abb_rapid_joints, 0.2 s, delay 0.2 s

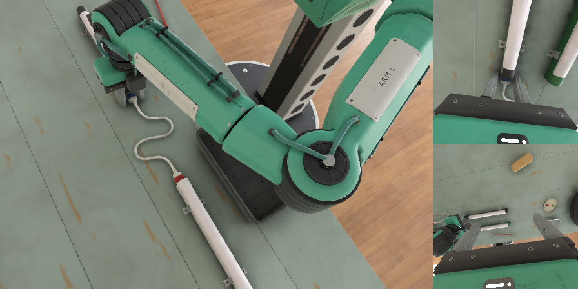R joints 100 34 -71 81 -85 115 -130, 644 -216 1137, 0 0 -100, 0 -100 0, 110. L joints 80 25 -88 99 81 -89 -16, 556 47 839, -1 1 -100, -100 1 1, 31. Torso joints 564. Camera 703 431 1464, -36 -29 -89, -84 52 17
T_ROB_R: MoveAbsJ [99.8,33.8,-70.9,80.9,-85.4,115.3,-130.4], vmax, fine, tool0;
T_ROB_R: g_MoveTo 110.0;
T_ROB_L: MoveAbsJ [79.8,24.6,-88.2,99.4,80.5,-89.4,-15.7], vmax, fine, tool0;
T_ROB_L: g_MoveTo 30.6;
Set_torso [563.6];

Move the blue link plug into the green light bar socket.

T_ROB_L: MoveAbsJ [79.5,24.5,-88.4,99.3,80.2,-89.2,-15.8], vmax, fine, tool0;
